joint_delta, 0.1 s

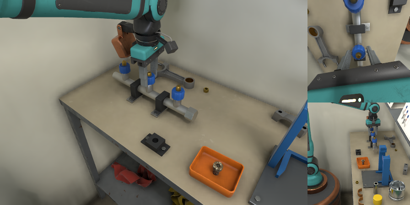R joints 1 -4 113 0 71 -90, 601 -14 102, 1 0 -100, -100 2 -1, 47. Camera 135 -295 478, 65 37 -66, 49 -87 -1

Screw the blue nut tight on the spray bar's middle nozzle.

R501500500502500234500
